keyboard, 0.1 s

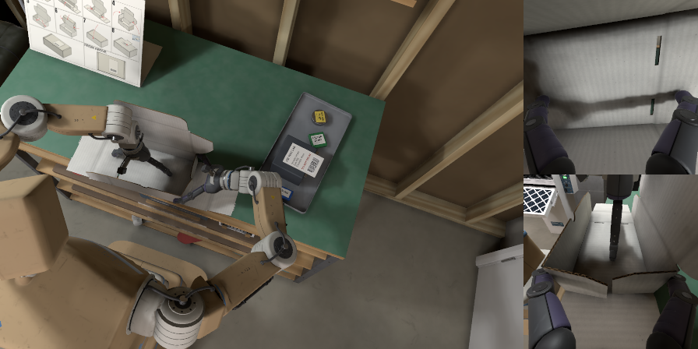R -134 1183 446, -86 46 22, 25 1 97, 126, tips 0 -84 139, 0 83 139. L -275 1225 496, 3 100 -1, -94 3 33, 126, tips 0 97 131, 0 -95 133. Base. Camera 1230, 9 93 36, 100 -9 0

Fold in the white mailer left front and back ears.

R> a1 thumb 0 1 0 index 0 -1 0 L> a8 r25 s4 k2 q1 l4 thumb 0 -6 4 index 0 4 3
